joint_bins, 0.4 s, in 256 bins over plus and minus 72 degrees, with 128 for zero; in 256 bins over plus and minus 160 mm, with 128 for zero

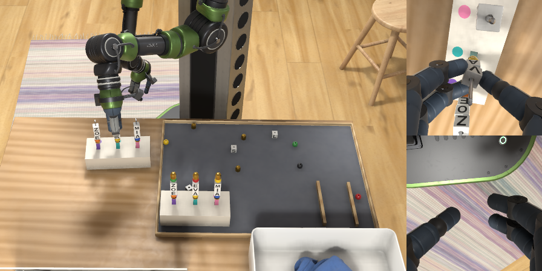R joints -20 -12 37 14 -64 10, 73 -199 505, 0 0 -100, 100 0 0, 27, tips 0 -23 145, 12 22 147, -12 22 147. L joints -12 11 101 -35 -91 -125, 555 182 940, 0 1 -100, 64 76 1, 8, tips 0 13 145, 12 -15 147, -12 -10 146. Torso joints 684. Base. Camera 1283 1043 2102, -54 -42 -73, -63 78 2

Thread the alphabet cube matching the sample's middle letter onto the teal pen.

128 128 128 128 128 128 55 128 128 128 128 128 128 128 128 128 128 128 128 128 128 128 27 128 134 129 128 122 129 128 125 128 128 128 128 128
